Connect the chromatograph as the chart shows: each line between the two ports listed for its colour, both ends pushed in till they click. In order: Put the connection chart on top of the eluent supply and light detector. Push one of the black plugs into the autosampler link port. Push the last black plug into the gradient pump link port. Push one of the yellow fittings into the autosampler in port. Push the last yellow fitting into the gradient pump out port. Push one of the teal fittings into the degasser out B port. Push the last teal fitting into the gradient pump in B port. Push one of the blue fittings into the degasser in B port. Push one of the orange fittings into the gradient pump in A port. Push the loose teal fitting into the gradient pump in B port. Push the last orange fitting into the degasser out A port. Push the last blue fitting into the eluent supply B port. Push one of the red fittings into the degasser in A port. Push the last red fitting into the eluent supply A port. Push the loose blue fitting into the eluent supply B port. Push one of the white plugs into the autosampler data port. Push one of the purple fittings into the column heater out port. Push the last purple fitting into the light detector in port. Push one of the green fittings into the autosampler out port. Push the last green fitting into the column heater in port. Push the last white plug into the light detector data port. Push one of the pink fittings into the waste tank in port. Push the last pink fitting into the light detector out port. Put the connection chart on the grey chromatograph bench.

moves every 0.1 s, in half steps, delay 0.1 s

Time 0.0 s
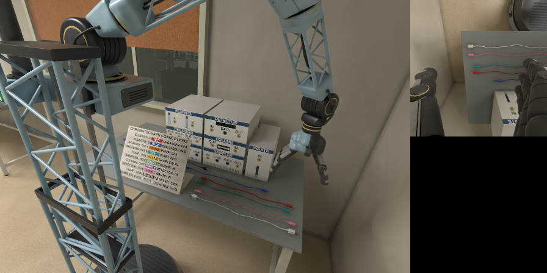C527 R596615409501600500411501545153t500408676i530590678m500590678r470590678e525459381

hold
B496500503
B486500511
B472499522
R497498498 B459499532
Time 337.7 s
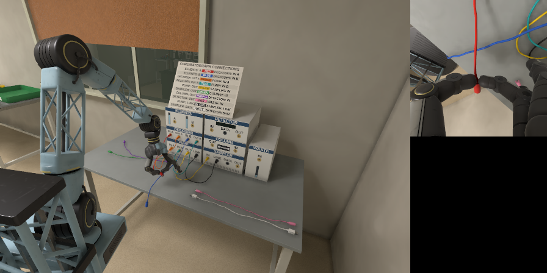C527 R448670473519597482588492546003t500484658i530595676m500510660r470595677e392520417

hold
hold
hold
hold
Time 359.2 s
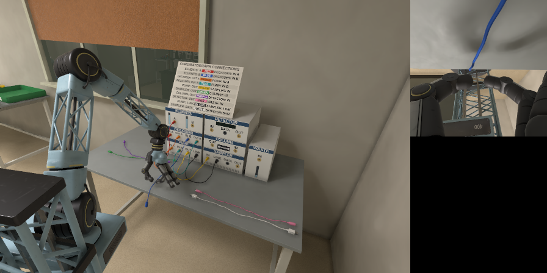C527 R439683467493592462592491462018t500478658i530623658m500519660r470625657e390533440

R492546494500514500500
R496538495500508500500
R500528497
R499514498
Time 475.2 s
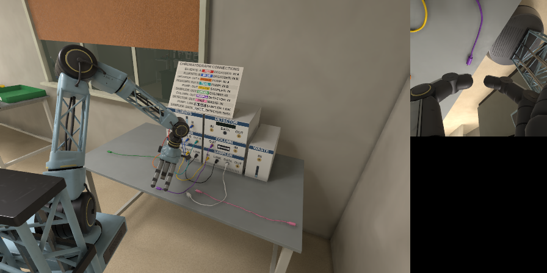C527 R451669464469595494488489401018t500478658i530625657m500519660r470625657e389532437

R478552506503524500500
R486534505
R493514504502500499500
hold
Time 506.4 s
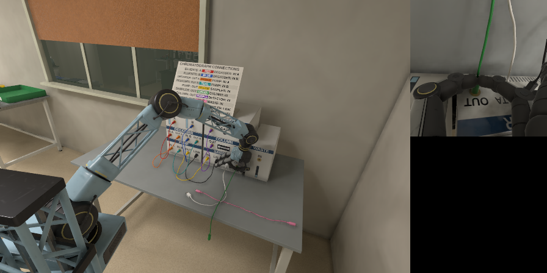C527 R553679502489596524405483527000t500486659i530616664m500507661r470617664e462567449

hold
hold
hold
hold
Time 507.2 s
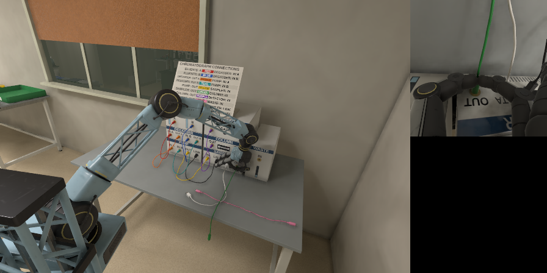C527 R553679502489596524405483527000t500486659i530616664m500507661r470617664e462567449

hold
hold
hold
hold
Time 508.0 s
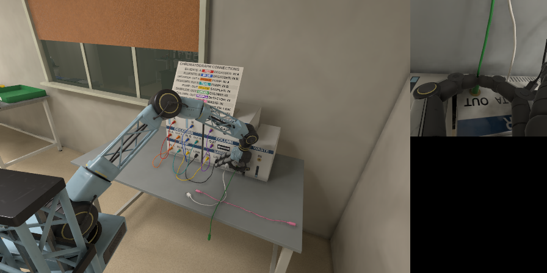C527 R553679502489596524405483527000t500486659i530616664m500507661r470617664e462567449

hold
hold
hold
hold
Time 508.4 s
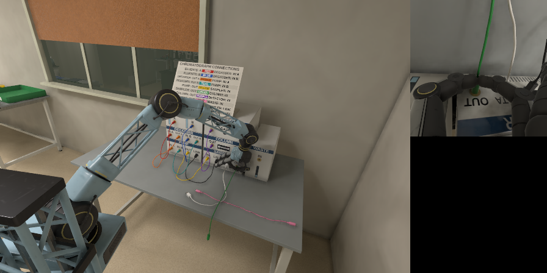C527 R553679502489596524405483527000t500486659i530616664m500507661r470617664e462567449

hold
hold
hold
hold
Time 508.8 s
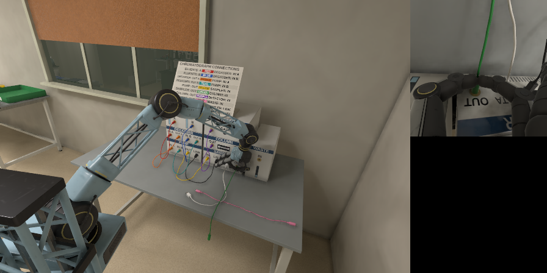C527 R553679502489596524405483527000t500486659i530616664m500507661r470617664e462567449

hold
hold
hold
hold
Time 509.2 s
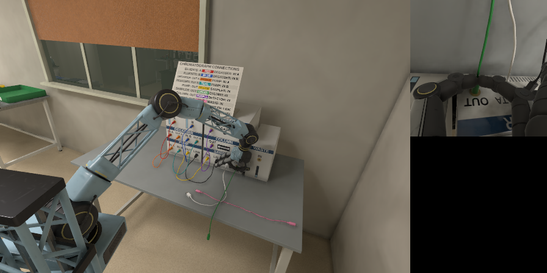C527 R553679502489596524405483527000t500486659i530616664m500507661r470617664e462567449

hold
hold
hold
hold
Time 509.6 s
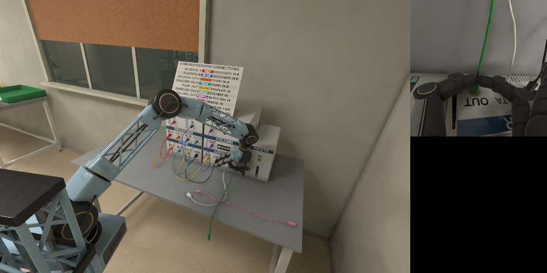C527 R553679502489596524405483527000t500486659i530616664m500507661r470617664e462567449

hold
hold
hold
hold
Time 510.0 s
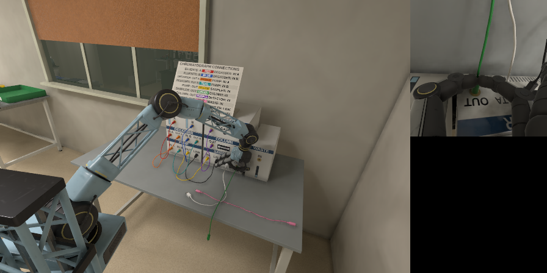C527 R553679502489596524405483527000t500486659i530616664m500507661r470617664e462567449

R501498510t500505497i500501499
R500498506t500503497i500502498m500496497r500501499e495500504
R500498503t500497498i500505496m500504498r500505496e495502504
Rt500492499i500507494m500512499r500507494
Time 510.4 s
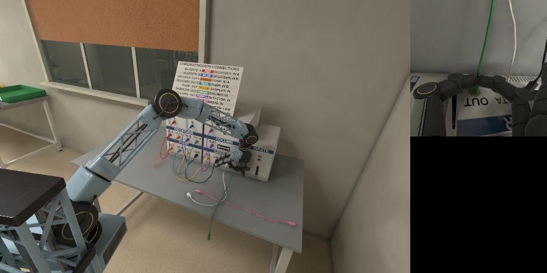C527 R553679502489596524405483527000t500486659i530617663m500507660r470617663e461567449

R501498504t500491499i500507494m500514500r500507494
R503496503t500491500m500510501
R502492499t500492501
R499484493t500493501
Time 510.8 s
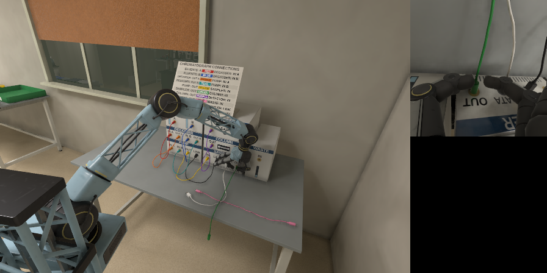C527 R553679502489596525405483526019t500478657i530624657m500520660r470624657e461567449

R493476480t500499500
R488466471
R485464455500502500500t500502500
R487466440500508500500
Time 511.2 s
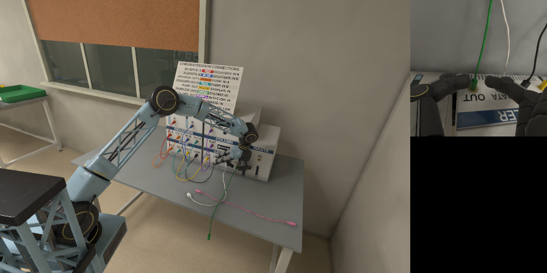C527 R551674497490596525405483526022t500475657i530625657m500521660r470625657e458560445

R488464426500534500500e459444475
R488460420500564497500e439436479
R482460425500584497500e423438485
R483468429499592498500e418450495
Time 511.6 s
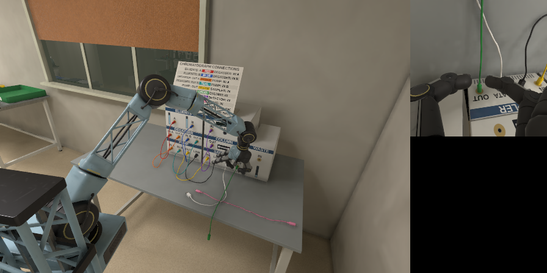C527 R549666482499596528418483555022t500476658i530625657m500521660r470625657e446547440

R483478438497592497500e419466507
R484482445496590495500e419478520
R482486449496586495500e421494534
R482490452495584497500e423510546
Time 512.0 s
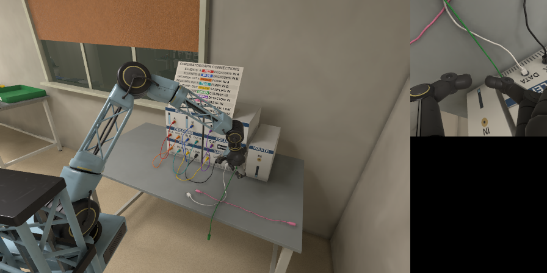C527 R546661468518596522471484594022t500476658i530625657m500521660r470625657e430541443

R479494455496582498500e425526557
R479496457496582498500e429540568
R479498460495580497500e436554575
R476502460493582498500e442568580
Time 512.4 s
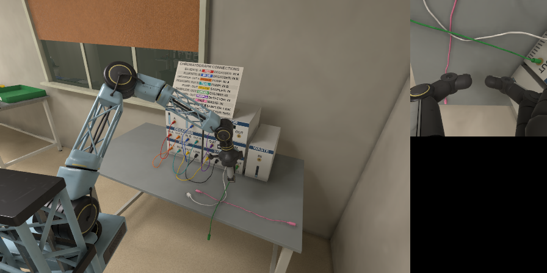C527 R542660458528596506530485594022t500476658i530625657m500521660r470625657e416548455

R474506459494582500500e454580581
R473510457493584501500e465590578
R473512457493586501500e478596572
R470516457493588501500e491598566
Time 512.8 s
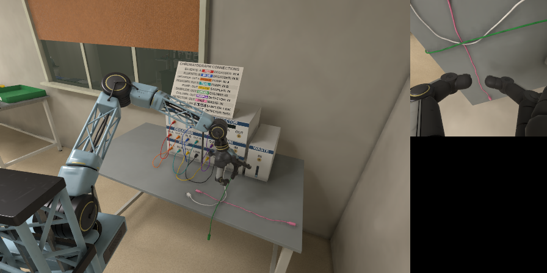C527 R536661448525596487579487560022t500476658i530625657m500521660r470625657e408565470

R468522454494590502500e508594557
R465532454495590504500e522588547
R465542457495590504500e533584538
R466550461497580505500e536574529
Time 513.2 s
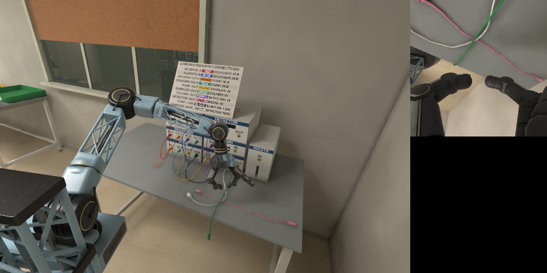C527 R529666438510596472599489499022t500476658i530625657m500521660r470625657e411582480

R468554467497566505500e535564522
R471550473498548504500
R477544480498526501500
R484528485
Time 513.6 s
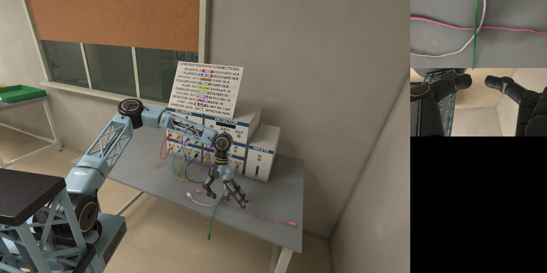C527 R522677432495595470590491457022t500476658i530625657m500521660r470625657e415592483

R492514494
R497504500501500502500
hold
hold
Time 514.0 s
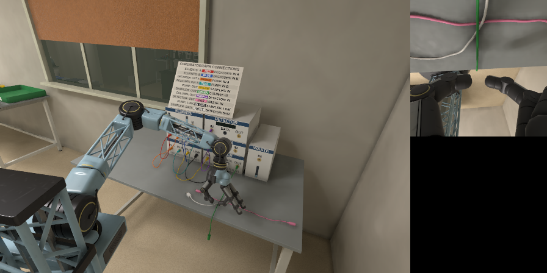C527 R520680430494595470589491455022t500476658i530625657m500521660r470625657e416592483

R500518497
R502536496498500501500e507524508
R502548496e506532510
R500548497e505528509
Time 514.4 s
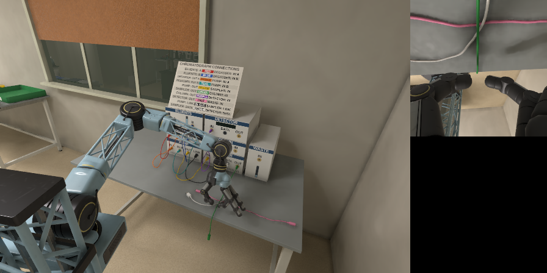C527 R521685430494595469589492455022t500476658i530625657m500521660r470625657e417597484

R499540496
R500528497
R500514500
hold
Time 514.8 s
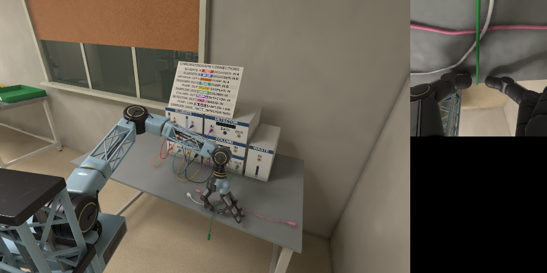C527 R521692429493595469589492455021t500477657i530625657m500521660r470625657e418599485

Rt500500501
hold
Rt500500501m500498500
Rt500504501m500495500
Rm500495500
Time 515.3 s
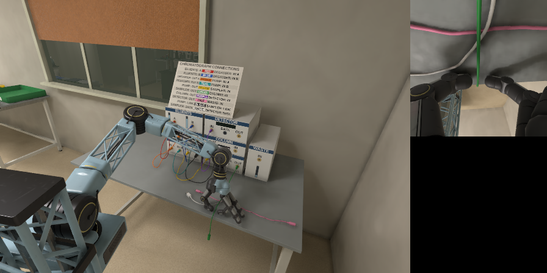C527 R520692429493595470589492455018t500478657i530625657m500519660r470625657e418599485

Rt500504501m500495500
Rt500503501m500495500
Rt500503501m500495500
Rt500503501m500495500
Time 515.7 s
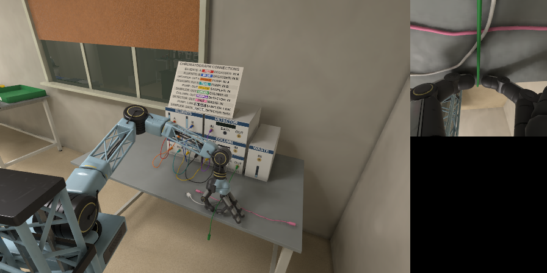C527 R520692429493595470589492455008t500482658i530625657m500513660r470625657e418599485

Rt500503500m500495500
Rt500504500m500495500
Rt500504500m500495500
Rt500504500m500494499
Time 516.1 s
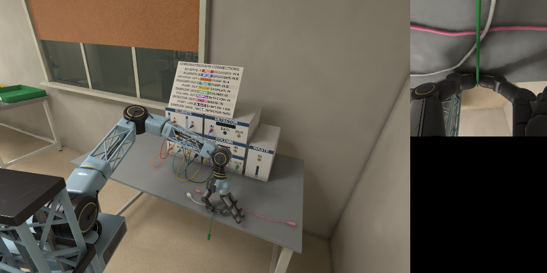C527 R520692429493595470589492455000t500485658i530625657m500509661r470625657e418599485

Rt500502499i500499501m500495497r500499501
Rt500509495i500494505m500485491r500494505
Rt500514491i500493506m500477484r500493506
Rt500516490i500492506m500474482r500492506
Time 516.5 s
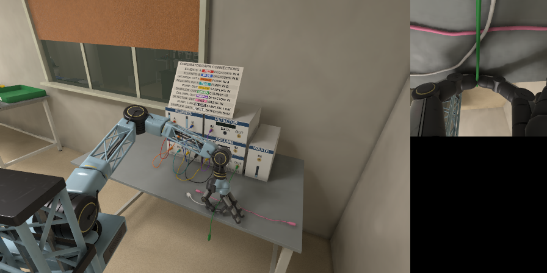C527 R521692429493595469589492455000t500486657i530620660m500507659r470620661e418599485

R500494503i500492506m500476483r500492506
R502486506t500513492i500492506m500480486r500492506
R504480510t500510494i500492505m500484490r500492505
R506476513t500507497i500492505m500489494r500492505
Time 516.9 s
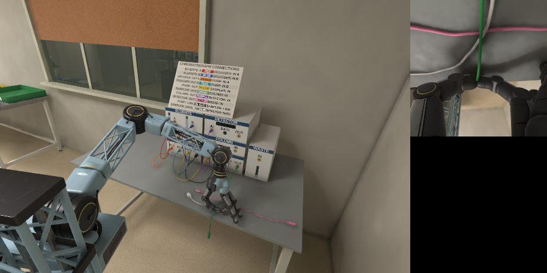C527 R521690431494595469589492455000t500487657i530611667m500504659r470611668e418598485

R508470515i500492505m500490495r500492505e494494500
R508470515i500492505r500492505
R504480510i500492505r500492505
Ri500492504m500489493r500493503
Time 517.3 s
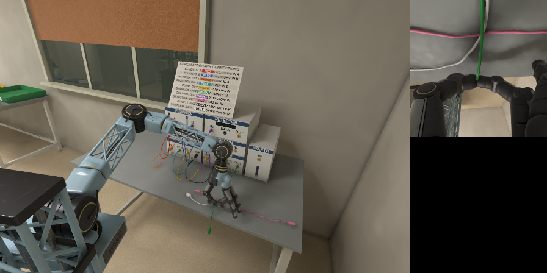C527 R522684433494595469589491455000t500487658i530601673m500505659r470601674e417596484

R500500500r500496502
Rr500498501
Ri500498501r500498501
hold
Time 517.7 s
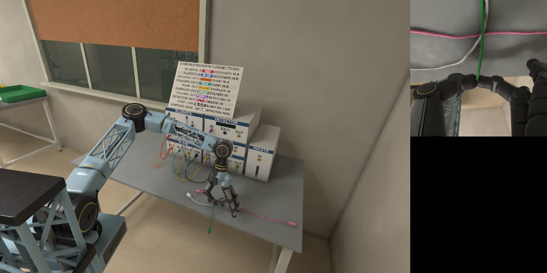C527 R522684433494595469589492455000t500487658i530596676m500505659r470596676e417596484

hold
Rr500499500
hold
hold
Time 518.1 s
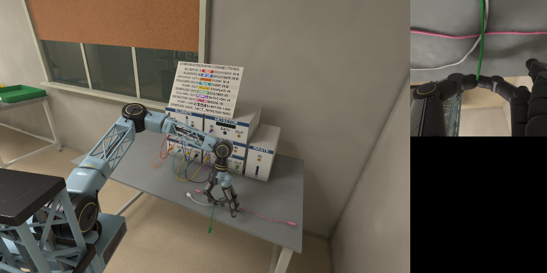C527 R522684433494595469589492455000t500487658i530595676m500505659r470594676e417596484

hold
hold
hold
hold
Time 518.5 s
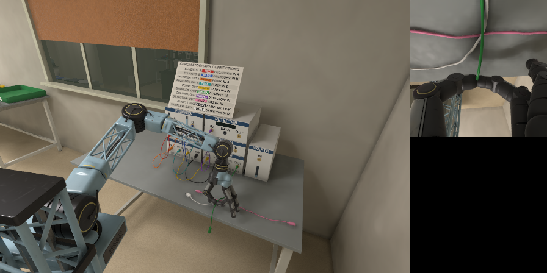C527 R522684433494595469589492455000t500487658i530595676m500505659r470594676e417596484

hold
R501482502
R501460504
R502436509e491472492
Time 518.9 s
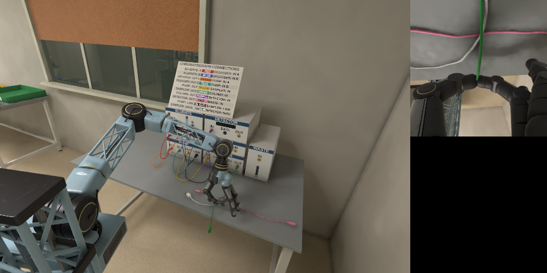C527 R522681434494595469589492455000t500487658i530595676m500505659r470594676e417594484

R505420512e489470491
R508412512t500508495m500488492e494464487
R511410512500496500500t500510495m500485491e497460484
R519414515500480500500t500512494m500483489e493456483
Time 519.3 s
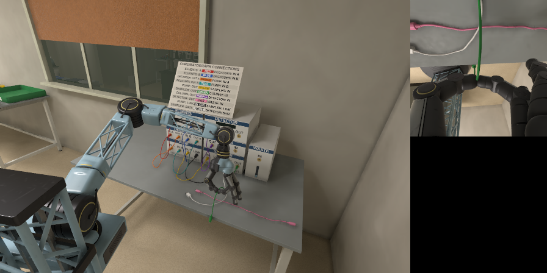C527 R524663436495595469590491456000t500487658i530595676m500505659r470595676e415587481

R526424520500462500500t500513492m500481487e489454481
R538446522500448500500t500514491m500478485e490456480
R545468521500442500500t500516490m500476483e496460480
R550488520502440499500e500464482
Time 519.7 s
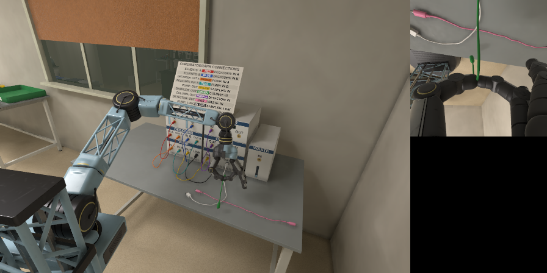C527 R532651441505595470599491489000t500488657i530595676m500505659r470595676e414577477

R550496520500438497500
R547502520500438497500
R546506519503438497500e506458473
R543508516503440497500
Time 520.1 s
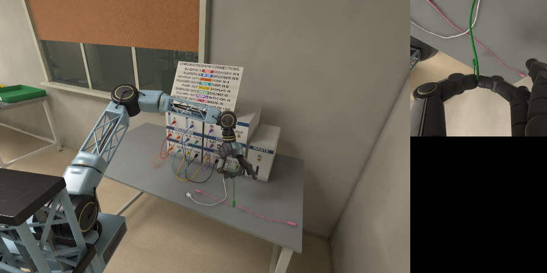C527 R542650445518595476594490534000t500488657i530595676m500505659r470595676e415569472

R542510514503440497500
R539514514502438499500
R539516511504438499500e530452455
R539520511504440499500
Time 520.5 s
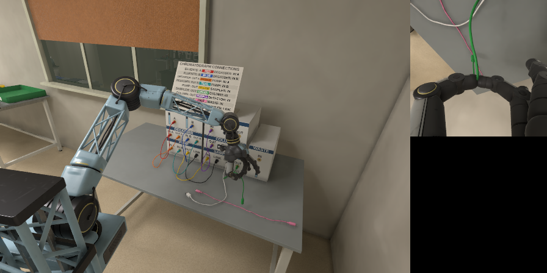C527 R551653448527596488570490571000t500488657i530595676m500505659r470595676e420559464

R539522508504440499500
R538526507503438500500
R537530505503438500500e556462443
R532536504504440499500e562470443
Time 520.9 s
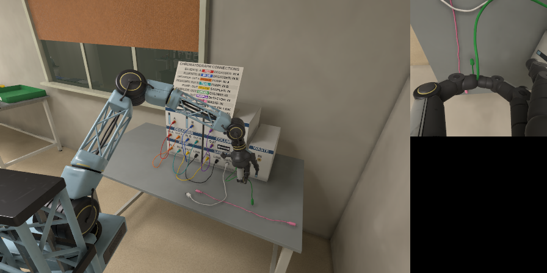C527 R559658450529596502532489594000t500488657i530595676m500505659r470595676e432551452

R530542501506440500500e567476443
R527550498504438502500
R526560499504440502500
R517574498503450500500
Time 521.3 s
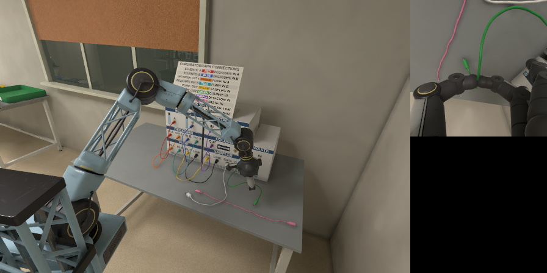C527 R565669451524596515488487598000t500488657i530595676m500505659r470595676e447548441

R507584496503460500500e563522474
R496586498503478500500e547526490
R490578498e528530510
R487558498e514524517
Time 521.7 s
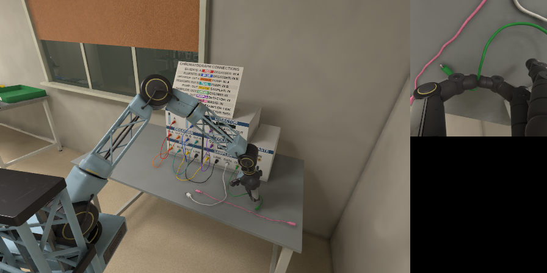C527 R566686451521596520470486594000t500488657i530595677m500505659r470595676e457553440

R489540499500500500500t500514491i500499500m500478484r500499500
R495520497t500511494i500497501m500482489r500497501
Rt500508496i500495502m500487493r500496502
Rt500509495i500496502m500486491r500499501
